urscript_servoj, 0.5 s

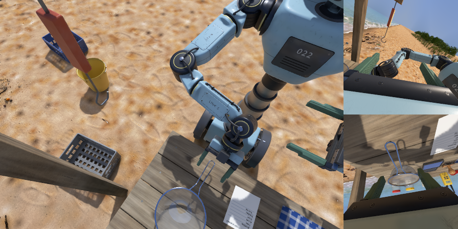R joints 71 23 -83 99 33 -85 -101, 552 -71 120, 64 -5 -77, 7 100 -1, 88. L joints 46 22 -16 110 -75 73 -17, 418 41 401, -3 -100 -7, -97 1 22, 110. Torso joints 297. Camera 730 -135 782, -39 -24 -89, -53 85 1
servoj([1.2352, 0.4065, -1.4453, 1.7287, 0.5809, -1.4769, -1.7617]) # right
rq_move(51) # right
servoj([0.8090, 0.3769, -0.2794, 1.9177, -1.3017, 1.2695, -0.2929]) # left
rq_move(0) # left
set_torso([0.297])

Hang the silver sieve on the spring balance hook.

servoj([1.2180, 0.4009, -1.4551, 1.6751, 0.5644, -1.4274, -1.7769]) # right
rq_move(76) # right
servoj([0.8090, 0.3766, -0.2794, 1.9169, -1.3015, 1.2697, -0.2935]) # left
